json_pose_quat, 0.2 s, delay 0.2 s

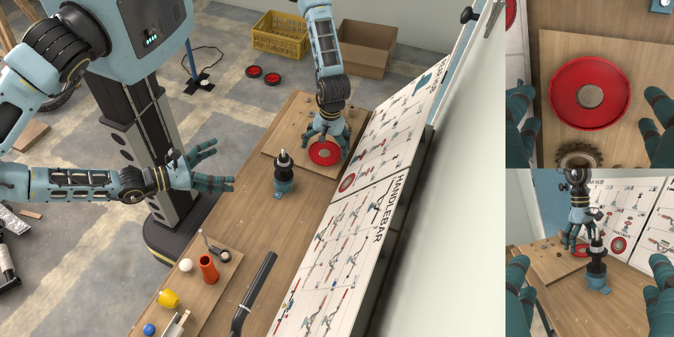R 320 -133 174, 63 76 -17, 77 -64 -1, 112, tips 19 -66 131, 19 66 131, -19 66 131, -19 -66 131. L 507 137 56, 0 0 -100, -99 -10 0, 106, tips 19 61 131, 19 -61 131, -19 -61 131, -19 61 131. Base. Camera 706 -572 905, -33 51 -80, 88 48 -7
{"right": {"position": [0.320, -0.133, 0.174], "rotation": [0.275, -0.695, -0.323, -0.580], "gripper": 0.112, "thumb": [0.019, -0.066, 0.131], "index": [0.019, 0.066, 0.131], "middle": [-0.019, 0.066, 0.131], "ring": [-0.019, -0.066, 0.131]}, "left": {"position": [0.507, 0.137, 0.056], "rotation": [0.001, 0.743, -0.670, -0.002], "gripper": 0.106, "thumb": [0.019, 0.061, 0.131], "index": [0.019, -0.061, 0.131], "middle": [-0.019, -0.061, 0.131], "ring": [-0.019, 0.061, 0.131]}, "base": [0.000, 0.000, 0.000]}

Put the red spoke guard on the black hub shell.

{"left": {"position": [0.507, 0.137, 0.030], "rotation": [0.000, 0.743, -0.670, 0.000]}}
